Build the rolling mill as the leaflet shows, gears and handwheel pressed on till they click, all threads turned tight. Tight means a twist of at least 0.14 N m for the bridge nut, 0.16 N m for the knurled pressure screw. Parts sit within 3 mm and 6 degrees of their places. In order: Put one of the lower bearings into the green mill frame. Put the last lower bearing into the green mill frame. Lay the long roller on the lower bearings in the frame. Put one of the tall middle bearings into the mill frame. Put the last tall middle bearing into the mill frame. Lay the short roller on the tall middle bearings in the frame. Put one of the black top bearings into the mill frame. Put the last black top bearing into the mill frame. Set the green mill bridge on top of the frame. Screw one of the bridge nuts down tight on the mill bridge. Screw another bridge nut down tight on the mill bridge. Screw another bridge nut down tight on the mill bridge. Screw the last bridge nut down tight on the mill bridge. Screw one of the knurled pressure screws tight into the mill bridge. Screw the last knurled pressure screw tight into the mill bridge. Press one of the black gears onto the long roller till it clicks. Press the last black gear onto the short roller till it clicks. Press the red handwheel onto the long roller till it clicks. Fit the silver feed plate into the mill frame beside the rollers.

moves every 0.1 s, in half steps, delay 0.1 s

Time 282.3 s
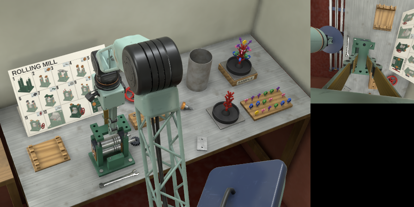C548 R473853539501600501457500590035e508692455

R500502500
hold
hold
R498500501
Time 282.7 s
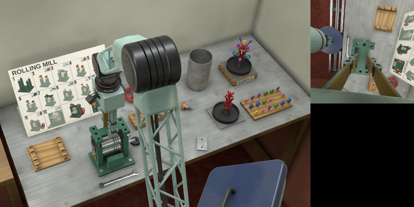C548 R473855539500600500456500590035e507693457

R497504502
R497506500
R499504498
R500508500
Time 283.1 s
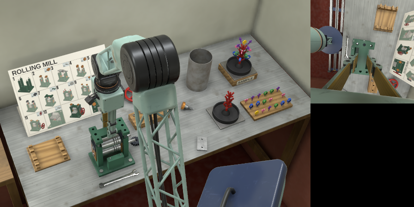C548 R472857539500600499456500590035e506694458

R500512500
R500512500
R500512500
R501512502
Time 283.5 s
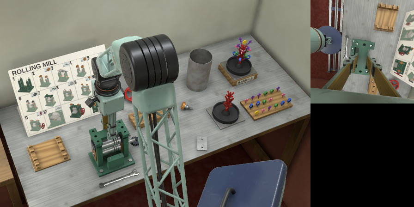C548 R472860539500600500456500590035e506695459

R500510500
hold
hold
hold
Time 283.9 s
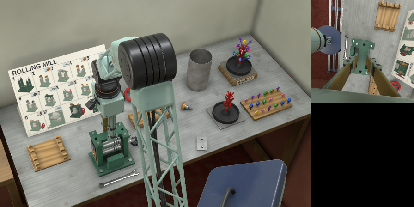C548 R472863539500600500456500590035e505696461

hold
R500500500500502500510
hold
hold
hold
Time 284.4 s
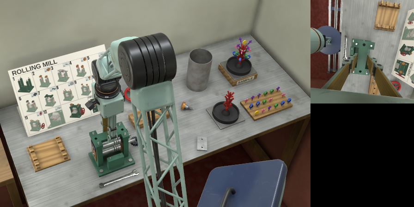C548 R472863539500600500457500590046e505696461

R500498500
R501474502
R503450505500504500475
R512446516500518500500
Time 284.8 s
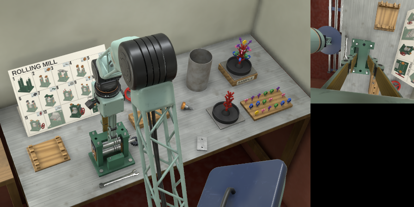C548 R472861539500600500457500590045e505695460

R520462532500534500500
R531480551500550500500
R542492563499564498500
R545500571499572498500
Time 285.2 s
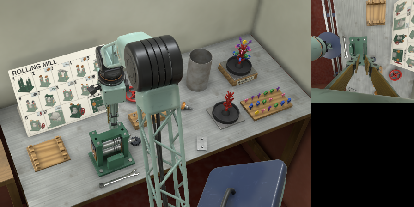C548 R477852545499600500480500598020e509694459

R544504569500572500500
R540508564502566499500
R537520557503558498500
R534548552503554498500
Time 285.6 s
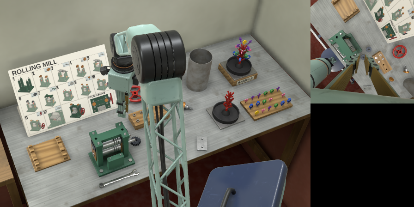C548 R486852560499600499532502595020e512698469

R534574552503554498500
R532592553502552499500
R532592549502552499500
R531588547503548498500
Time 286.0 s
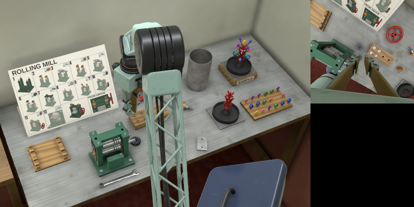C548 R494866572499600498568502574020e513706484

R524576542503540498500
R519556531504530499500
R511536519504520499500
R505516507
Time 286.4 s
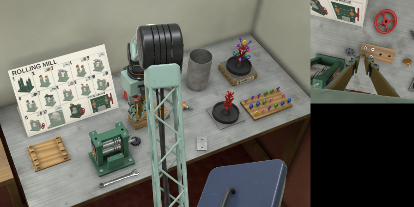C548 R499883581499600498587502549020e514716499

R501504502503502498500
hold
hold
R499514498
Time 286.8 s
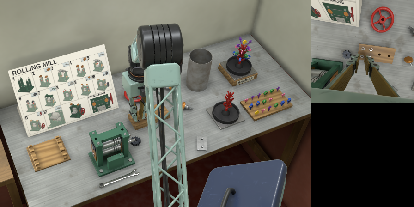C548 R500885582500600500589500545020e514716500

R499528498500502500500
R500532500
R500524500
R500512500
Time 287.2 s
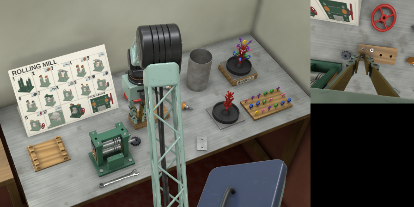C548 R500889581500600499590500544020e513719502

hold
R500504500500500500490
R500504500500500500490
R498504501500500500490
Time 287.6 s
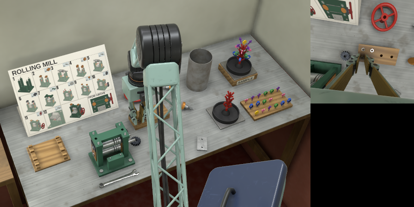C548 R500891581500600500590500544020e513719503

R498502501500500500483
hold
R500502500
hold
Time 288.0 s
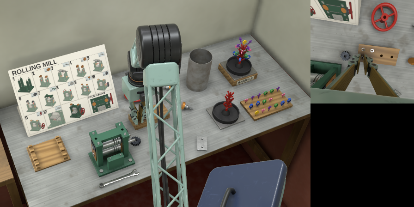C548 R500891581500600500590500544012e513719503

hold
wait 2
R498474497500492500500
R494446492500480500500
R488434479500460500500
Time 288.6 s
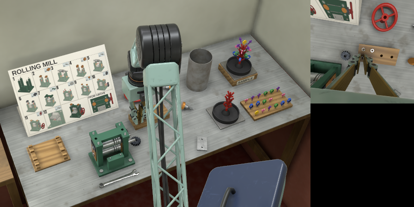C548 R500889581500600500589500546012e513718502

R483444473500440500500
R480448465497430500500
R482448464497426500500
R480448465497426500500
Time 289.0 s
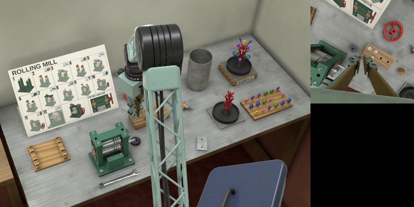C548 R496876576500600501563499578012e513710491

R479446463497426500500
R479448466498426501500
R480450465498426501500
R480450465497426500500
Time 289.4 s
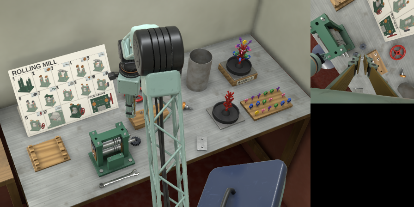C548 R492864568500600501511499599012e512703479

R479452463497426500500
R480464465497426500500
R480472465498426501500
R480482465498426501500
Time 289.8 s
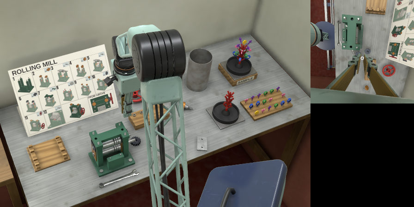C548 R488854560500600501455499589012e512698469

R480486465497428500500
R482498471497438500500
R486510476497450500500
R492524486498470501500
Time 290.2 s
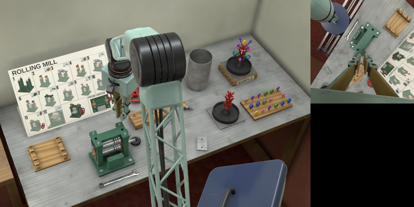C548 R483851553500600501416500554012e511695463

R498530494498486501500
R500522500
hold
hold
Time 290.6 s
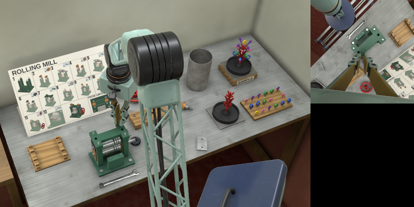C548 R482857551500600499409500541012e510696465

hold
R500504500
R500510500
R500512500
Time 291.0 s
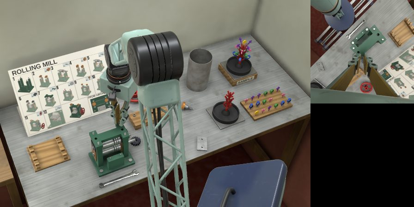C548 R482857551500600500409500541012e510696465

R500510500
hold
R500504500
hold
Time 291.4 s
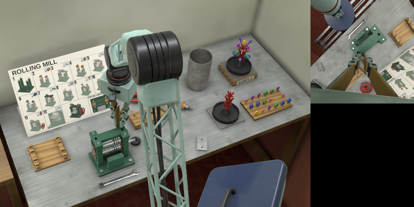C548 R482858551500600499409500541012e509697466

hold
R500504500500534500500
R500504500500568500500
R500504500500578500500
R500504500500580500500
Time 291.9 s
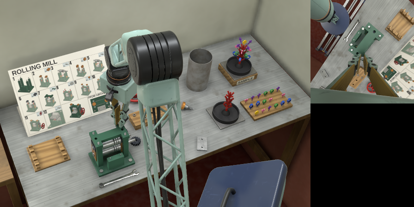C548 R482858551500600500422500562012e509697466

R500504500500580500500
R498504501500580500500
R498504501500580500500
R498504501500580500500
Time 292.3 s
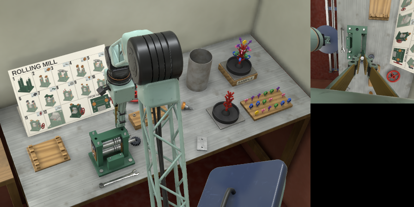C548 R482858551500600500471500596012e509697466

R498504501500580500500
R498504501500582500500
R498502501500582500500
R498502501500580500500
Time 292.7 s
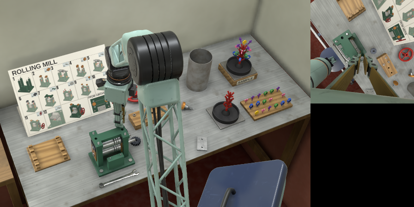C548 R482859551500600500531500595012e509697466

R500502503500580500500
R500502503500580500500
R500502503500580500500
R500502503500580500500
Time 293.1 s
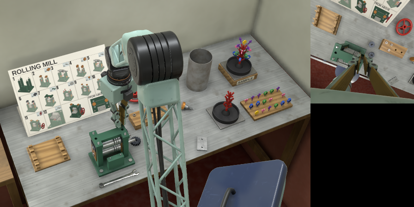C548 R482859551500600500580501560012e510697466

R500502503500580500500
R500502503500580500500
R500502503500580500500
R500502503500582500500
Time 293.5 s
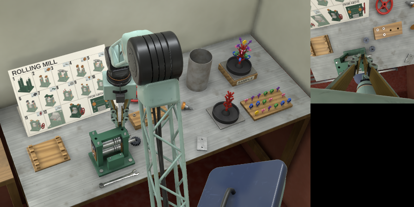C548 R482859551500600500600500504012e510697466

R500502503500582500500
R500502503500580500500
R500502503500580500500
R501502502500580500500
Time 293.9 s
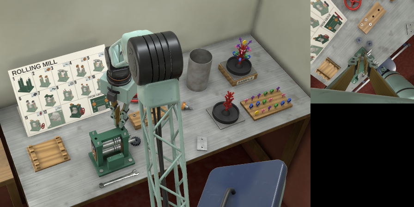C548 R482859551500600500584500446012e509697466

R501502502500580500500
R501502502500580500500
R501502502500580500500
R501502502500580500500
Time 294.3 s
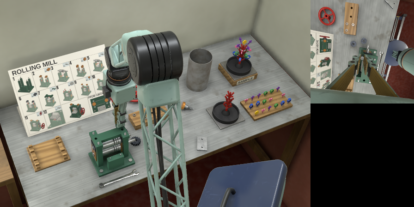C548 R482859551500600500538500408012e509697466

R501502502500582500500
R501502502500582500500
R501502502500580500500
R501502502500580500500
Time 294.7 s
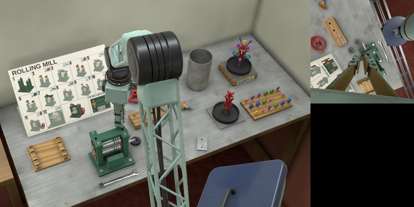C548 R482859551500600500478500402012e509697466

R501502502500580500500
R501502502500580500500
R501502502500576500510
R501502502500550500509
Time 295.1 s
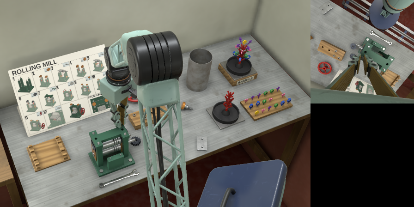C548 R482859551500600500427500432012e509697466

R501502502500520500500
hold
R499498498500498500500
R499498498500484500500
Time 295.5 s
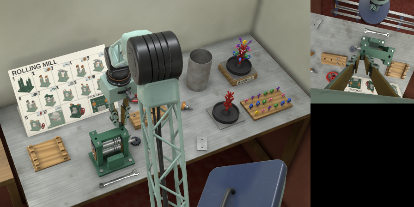C548 R482859551500600500413500451021e509697466

R500498500500468500500
R500500500500448500500
R500500500500432500500
R500500500500424500500
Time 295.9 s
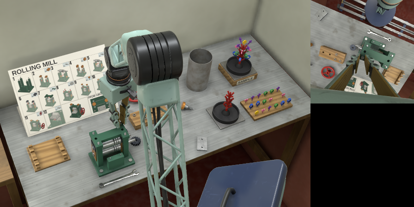C548 R482859551500600500427500431021e509697466

R500500500500422500500
R500500500500422500500
R500500500500422500500
R500500500500420500500
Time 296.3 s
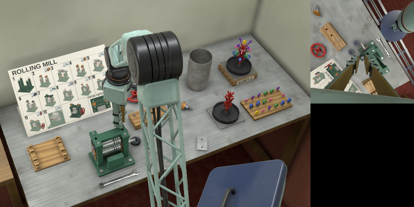C548 R482859551500600500478500402021e509697466

R500500500500422500500
R500500500500422500500
R500500500500422500500
R500500500500422500500
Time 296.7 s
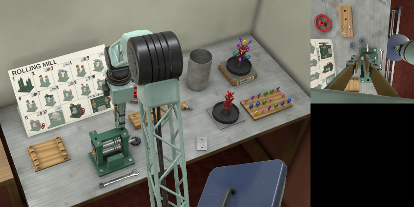C548 R482859551500600500537500407021e509697466

R500500500500422500500
R500500500500422500500
R500500500500422500500
R500500500500422500500
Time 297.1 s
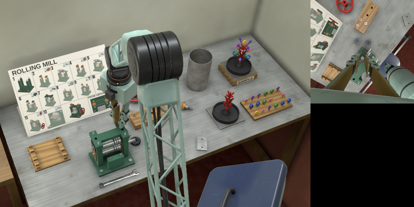C548 R482859551499600500583500445021e509697466

R501500502502422499500
R501500502502422499500
R500500500500422500500
R500500500500422500500
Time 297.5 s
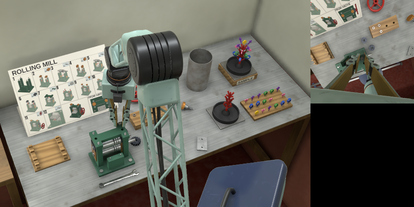C548 R482859551500600500600500502021e509697466

R500500500500422500500
R499500498500422500500
R500500500500422500500
R502500499500422500500
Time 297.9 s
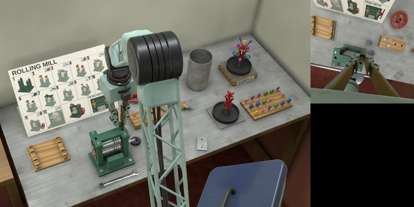C548 R482859551500600500581500558021e509697466

R500500500500422500500
R500500500500420500500
R500500500500420500500
R500500500500422500500
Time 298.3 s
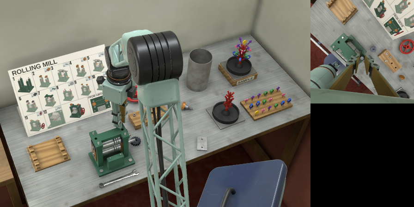C548 R482859551500600500534500594021e509697466

R500500500502422499500
R500500500502422499500
R500500500500422500500
R500500500500422500500
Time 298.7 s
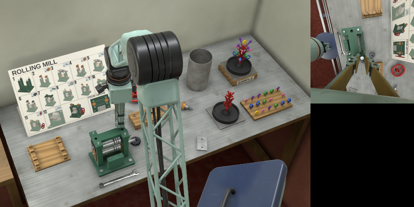C548 R482859551500600500475500597021e509697466

R500500500500422500500
R500500500500422500500
R500502500500430500500
R500500500500458500500
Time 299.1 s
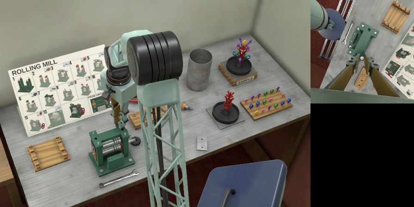C548 R482859551500600500424500565021e509697466

hold
hold
R500500500500502500487
hold
